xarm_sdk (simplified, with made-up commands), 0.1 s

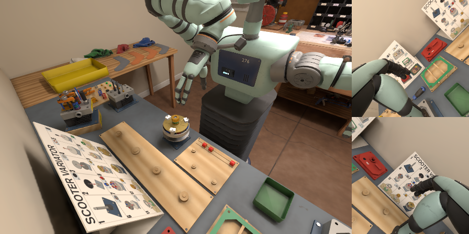R 466 52 331, 0 -1 -100, 100 0 0, 81, tips 13 -10 103, 18 89 104, 3 90 105. L 349 382 346, 0 0 -100, -100 0 0, 81, tips 13 10 103, 18 -89 104, 3 -90 105. Base. Camera 770 291 580, -52 -54 -66, -70 72 -4
right.set_servo_cartesian([466.1, 52.3, 331.3, -179.8, 0.3, 90.0])
right.set_gripper_position(850)
right.move_thumb(12.6, -10.3, 103.3)
right.move_index(17.8, 89.0, 104.3)
right.move_middle(3.4, 89.6, 105.3)
left.set_servo_cartesian([349.2, 381.7, 346.1, 179.8, -0.3, -90.1])
left.set_gripper_position(850)
left.move_thumb(12.7, 10.3, 103.3)
left.move_index(17.8, -89.0, 104.3)
left.move_middle(3.5, -89.5, 105.3)
base.move(0.0, 0.0, 0.0)

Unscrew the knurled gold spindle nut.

right.set_servo_cartesian([463.8, 48.0, 332.6, -179.8, 0.0, 90.0])
left.set_servo_cartesian([346.8, 377.3, 348.4, 180.0, 0.0, -90.1])
base.move(0.1, 0.0, 0.0)
